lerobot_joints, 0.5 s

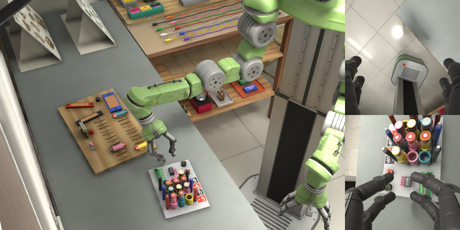R joints 24 9 73 16 86 -142 68, 539 -271 114, -1 54 -84, 87 -41 -28, 26, tips 19 -21 147, 18 21 147, -18 20 146, -18 -20 146. L joints 11 -16 91 42 111 158 -151, 491 274 160, 0 0 -100, 31 -95 0, 126, tips 18 74 147, 18 -74 147, -18 -74 147, -18 74 147. Torso joints 805. Base. Camera 1392 463 1415, -55 -46 -70, -63 78 -1
{"right_j1.pos": 24.4, "right_j2.pos": 8.6, "right_j3.pos": 72.7, "right_j4.pos": 16.1, "right_j5.pos": 86.1, "right_j6.pos": -141.6, "right_j7.pos": 67.8, "right_grip.pos": 21, "right_thumb_x.pos": 18.5, "right_thumb_y.pos": -21.1, "right_thumb_z.pos": 146.6, "right_index_x.pos": 18.4, "right_index_y.pos": 21.0, "right_index_z.pos": 146.7, "right_middle_x.pos": -18.4, "right_middle_y.pos": 20.3, "right_middle_z.pos": 146.3, "right_ring_x.pos": -18.4, "right_ring_y.pos": -20.2, "right_ring_z.pos": 146.2, "left_j1.pos": 10.7, "left_j2.pos": -15.7, "left_j3.pos": 90.6, "left_j4.pos": 41.5, "left_j5.pos": 111.3, "left_j6.pos": 158.1, "left_j7.pos": -151.5, "left_grip.pos": 100, "left_thumb_x.pos": 18.4, "left_thumb_y.pos": 74.0, "left_thumb_z.pos": 146.6, "left_index_x.pos": 18.4, "left_index_y.pos": -74.1, "left_index_z.pos": 146.5, "left_middle_x.pos": -18.4, "left_middle_y.pos": -74.1, "left_middle_z.pos": 146.5, "left_ring_x.pos": -18.4, "left_ring_y.pos": 74.1, "left_ring_z.pos": 146.5, "t1.pos": 804.5, "forward.pos": 0.0, "left.pos": 0.0, "turn_left.pos": 0.0}

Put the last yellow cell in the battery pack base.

{"right_j1.pos": 27.6, "right_j2.pos": 3.7, "right_j3.pos": 78.2, "right_j4.pos": 17.0, "right_j5.pos": 58.7, "right_j6.pos": -131.3, "right_j7.pos": 104.1, "right_grip.pos": 21, "right_thumb_x.pos": 18.5, "right_thumb_y.pos": -21.4, "right_thumb_z.pos": 146.6, "right_index_x.pos": 18.4, "right_index_y.pos": 20.9, "right_index_z.pos": 146.8, "right_middle_x.pos": -18.4, "right_middle_y.pos": 20.1, "right_middle_z.pos": 146.3, "right_ring_x.pos": -18.4, "right_ring_y.pos": -20.0, "right_ring_z.pos": 146.2, "left_j1.pos": 10.7, "left_j2.pos": -15.7, "left_j3.pos": 90.7, "left_j4.pos": 41.4, "left_j5.pos": 111.3, "left_j6.pos": 158.1, "left_j7.pos": -151.5, "left_grip.pos": 100, "left_thumb_x.pos": 18.4, "left_thumb_y.pos": 74.0, "left_thumb_z.pos": 146.6, "left_index_x.pos": 18.4, "left_index_y.pos": -74.1, "left_index_z.pos": 146.5, "left_middle_x.pos": -18.4, "left_middle_y.pos": -74.1, "left_middle_z.pos": 146.5, "left_ring_x.pos": -18.4, "left_ring_y.pos": 74.1, "left_ring_z.pos": 146.5, "t1.pos": 804.1, "forward.pos": -0.1, "left.pos": 0.1, "turn_left.pos": 0.0}
